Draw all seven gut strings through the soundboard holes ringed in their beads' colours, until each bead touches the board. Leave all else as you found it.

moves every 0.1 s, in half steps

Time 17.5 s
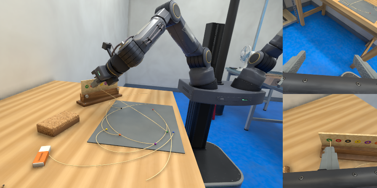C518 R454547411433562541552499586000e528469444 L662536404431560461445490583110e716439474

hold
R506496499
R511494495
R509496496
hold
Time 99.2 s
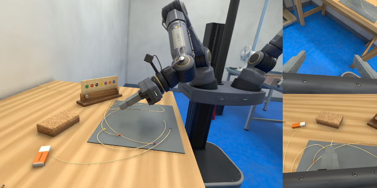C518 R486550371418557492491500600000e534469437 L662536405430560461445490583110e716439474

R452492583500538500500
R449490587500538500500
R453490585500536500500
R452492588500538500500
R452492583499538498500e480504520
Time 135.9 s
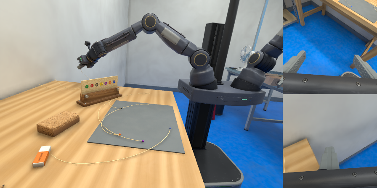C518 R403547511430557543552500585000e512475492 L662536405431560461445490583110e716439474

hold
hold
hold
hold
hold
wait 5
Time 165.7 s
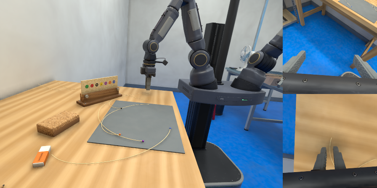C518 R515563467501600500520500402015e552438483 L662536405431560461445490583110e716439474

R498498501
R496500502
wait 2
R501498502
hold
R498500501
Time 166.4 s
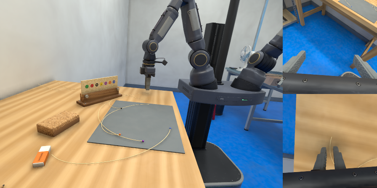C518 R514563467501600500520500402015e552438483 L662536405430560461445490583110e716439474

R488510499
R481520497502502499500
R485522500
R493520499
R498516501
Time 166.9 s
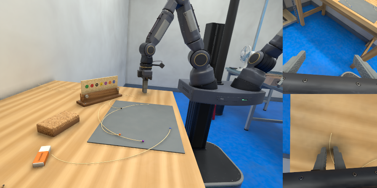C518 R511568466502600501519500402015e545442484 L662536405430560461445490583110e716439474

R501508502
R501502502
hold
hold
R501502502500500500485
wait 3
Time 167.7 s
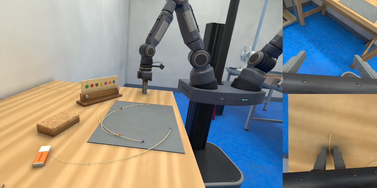C518 R511569466502600501519500402008e544442484 L662536405430560461445490583110e716439474

hold
hold
R502496504
R502474504
R500452500500496500500
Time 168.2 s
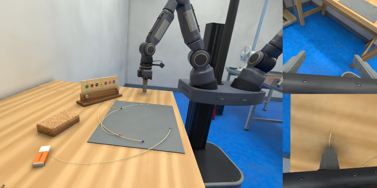C518 R511565466502600501519501402000e546441484 L661536405431561461445490583110e716439474

R491438489500486500500
R483444477501474497500
R473462464502460495500
R465482456502448495500
R462492454503444497500
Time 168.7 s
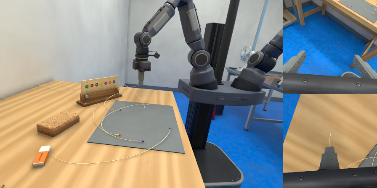C518 R504555458504600503552501414000e549439483 L662536405430560461445490583110e716439474

R463494453503444497500
R463492451503444497500e451528502
R463492451503444497500
R462492454504446498500
R460492450504446498500
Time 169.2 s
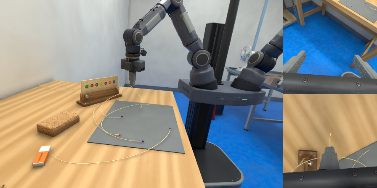C518 R493553444504599509588501452000e536447483 L662536405430560461445490583110e716439474

R460492450505444498500
R460492450505444498500
R462492449504444500500
R461490447504444500500
R461490447504444500500e465540476
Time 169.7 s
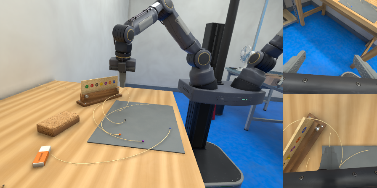C518 R482551429499599516600500504000e525457477 L662536404431560461445490583110e716439474

R462492449505444502500e467540475
R460492450503444503500
R462492449503446503500
R461492452503448503500
R459492462503454503500
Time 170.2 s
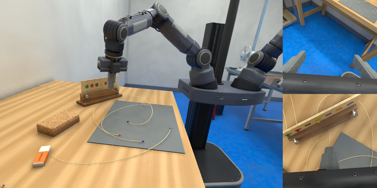C518 R470549415490598517585500553000e518467469 L662536404431561461445490583110e716439474

R458494488503468501500
R464496512501486502500
R479496516
hold
hold
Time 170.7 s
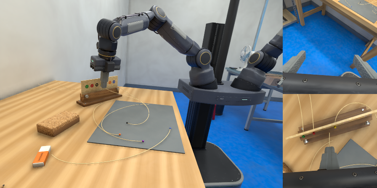C518 R464549416487598517579500562000e516471467 L662536405431560461445490583110e716439474

hold
hold
hold
hold
R503496503
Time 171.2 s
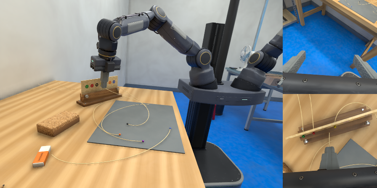C518 R464549416487598517579500561000e516471467 L662536404431561461445490583110e716439474

hold
hold
hold
hold
hold
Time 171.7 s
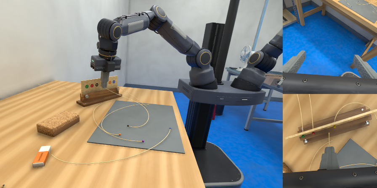C518 R464549416487598517579500561000e516470467 L662536404431561461445490583110e716439474

hold
hold
hold
hold
hold
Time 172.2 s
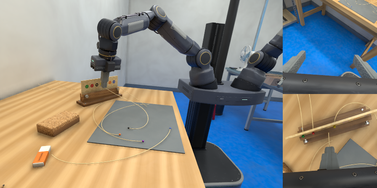C518 R464549416487598517579500561000e516470467 L662536404431561461445490583110e716439474

hold
hold
hold
hold
hold
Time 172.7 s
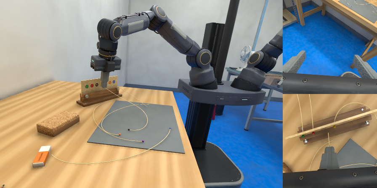C518 R464549416487598517579500561000e516470467 L662536404431561461445490583110e716439474

hold
hold
hold
hold
hold
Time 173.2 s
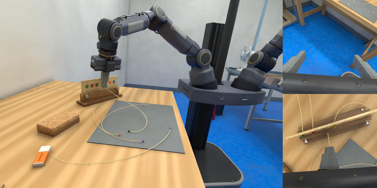C518 R464549416487598517579500561000e516470467 L662536404431561461445490583110e716439474

hold
hold
hold
hold
hold
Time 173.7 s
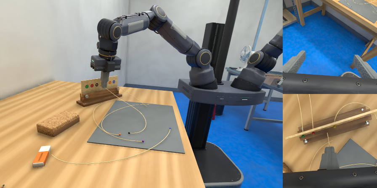C518 R464549416487598517579500561000e516470467 L662536404431561461445490583110e716439474

hold
hold
hold
hold
hold
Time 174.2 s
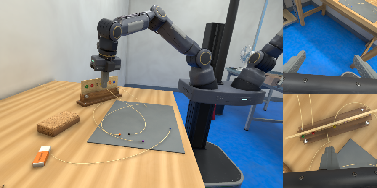C518 R464549416487598517579500561000e516470467 L662536404431561461445490583110e716439474

hold
hold
hold
hold
hold
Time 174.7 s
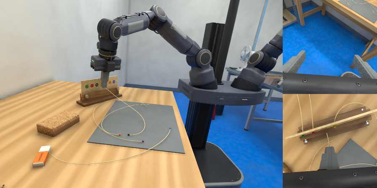C518 R464549416487598517579500561000e516470467 L662536404431561461445490583110e716439474

hold
hold
hold
hold
hold
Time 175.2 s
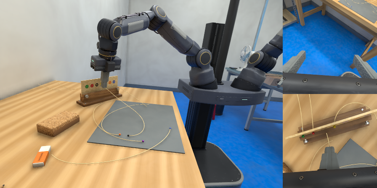C518 R464549416487598517579500561000e516470467 L662536404431561461445490583110e716439474

hold
hold
hold
hold
R501498502
R499502503
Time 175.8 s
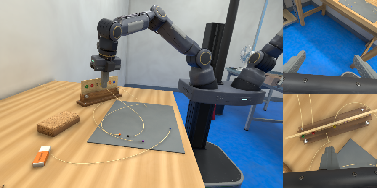C518 R464549416487598517579500561000e516471467 L662536404431561461445490583110e716439474

R495506504
R494506505
R494506505
hold
R499500503
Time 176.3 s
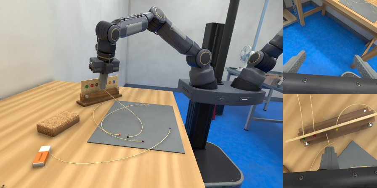C518 R462551417487598517579500561000e515472467 L662536404431561461445490583110e716439474

hold
hold
hold
R499498507
R496498511
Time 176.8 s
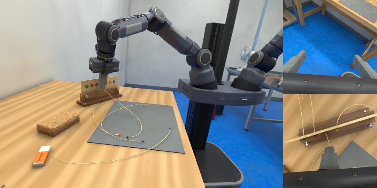C518 R462551417487598517579500561000e515472467 L662536404431561461445490583110e716439474

R496498511
R495496509
hold
R499498503
hold
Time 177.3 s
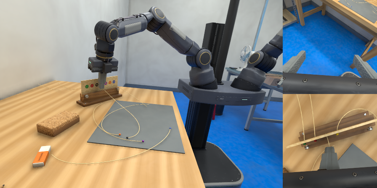C518 R461551419487598517579500561000e515472468 L662536405431561461445490583110e716439474

hold
R494496507
R489494514
R486494517
R487496515
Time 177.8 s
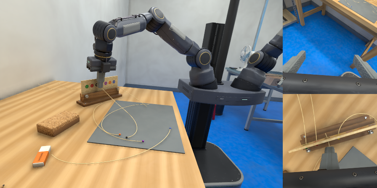C518 R458550420487598517579500561000e515472469 L662536405431561461445490583110e716439474

R493498510
hold
hold
hold
R501496502
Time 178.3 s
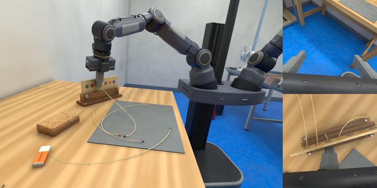C518 R457550421487598517579500561000e514473469 L662536404431561461445490583110e716439474

hold
hold
hold
hold
hold
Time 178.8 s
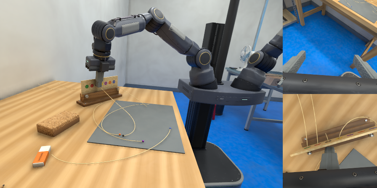C518 R457550421487598517579500561000e514473469 L662536404431561461445490583110e716439474

hold
R501498502500500500520
hold
hold
hold
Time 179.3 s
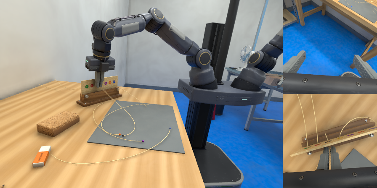C518 R457550421487598517579500561011e514473469 L662536404431561461445490583110e716439474

hold
hold
R503496501
R508482499500496500500
R511464495497492499500
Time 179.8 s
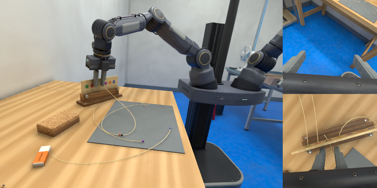C518 R458548421487598516578500563020e515472469 L661536404431561461445490583110e716439474

R502446504497486497500e505488515
R484442518496482495500e501492522
R467468534495480494500
R458500543496482495500
R469526534497488497500
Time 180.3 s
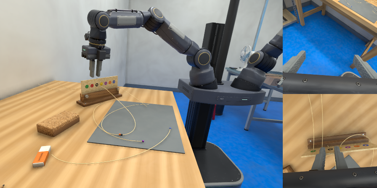C518 R451541428489599511567499575020e514471474 L662536405431561461445490583110e716439474

R491534513497492499500
R501536502
R503534501
R503530503
R502522504
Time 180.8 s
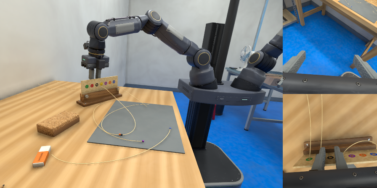C518 R450551428489599510565500576020e512475475 L662536404431561461445490583110e716439474

R501510502
hold
hold
hold
R501498502500498500480
hold
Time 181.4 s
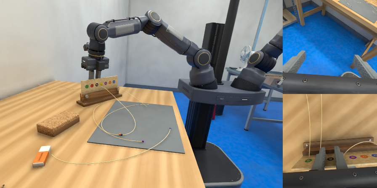C518 R450552428489599510564500577020e512475475 L662536405431561461445490583110e716439474

hold
hold
hold
hold
R494494511501500502500
